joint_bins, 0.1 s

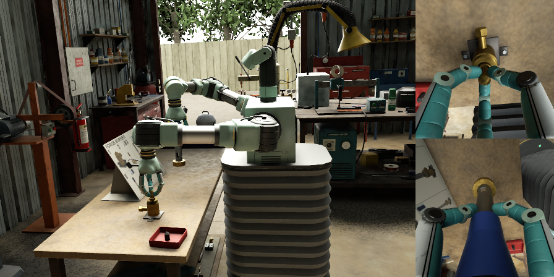R joints 110 45 -92 112 -112 118 74, 442 -212 264, 0 0 -100, -69 73 1, 24, tips 0 -19 144, 18 10 144, -17 10 144. L joints 96 18 -104 94 -113 92 -19, 500 47 101, 0 0 -100, 39 -92 0, 11, tips 0 13 146, 12 -7 146, -12 -7 145. Torso joints 406. Base. Camera 22 1475 653, 16 -96 -22, -99 -15 -5

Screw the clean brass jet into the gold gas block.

128 128 128 128 128 128 128 17 128 128 128 128 128 128 128 128 128 130 128 124 129 131 123 89 0 128 128 128 128 128 128 128 128 128 128 128 128 128
